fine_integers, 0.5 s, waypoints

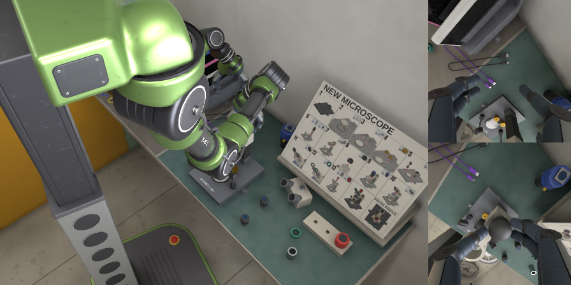R 447 86 926, 1 1 -100, 88 -48 1, 36, tips 0 -28 145, 12 25 146, -12 25 146. L 502 297 895, 0 0 -100, 85 -53 0, 66, tips 0 42 145, 12 -41 147, -12 -41 147. Base. Camera -59 -692 1991, 28 56 -78, 89 -45 0
44742,8645,92585,26981,16087,166,3622,0,-2805,14453,1151,2518,14602,-1151,2536,14587,50230,29704,89527,27465,15214,-58,6556,0,4177,14536,1151,-4118,14654,-1151,-4061,14695,0,0,0

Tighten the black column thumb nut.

44705,8609,92457,26855,16290,145,4265,0,-2997,14545,1152,2913,14687,-1151,2933,14675,50224,29698,89526,27464,15214,-61,6603,0,4204,14537,1151,-4191,14649,-1151,-4090,14697,-1,23,5
